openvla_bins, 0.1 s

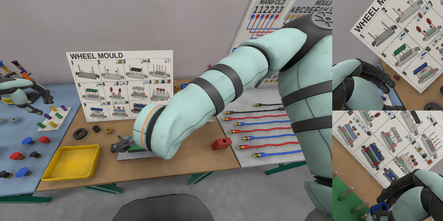R -31 70 376, -2 64 77, -10 -77 64, 10, tips 13 27 105, 21 49 105, 5 50 105. L -368 -14 331, -2 65 76, 10 76 -64, 30, tips 13 -18 105, 20 -60 105, 6 -61 106. Base. Head -6 39. Camera 1305, 2 -65 -76

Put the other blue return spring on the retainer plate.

128 129 130 128 128 128 0 128 128 128 128 128 128 128 128 128 128 128 128 128 128 128 94 128 128 128 128 128 128 128 128 128 128 128 128 128 128
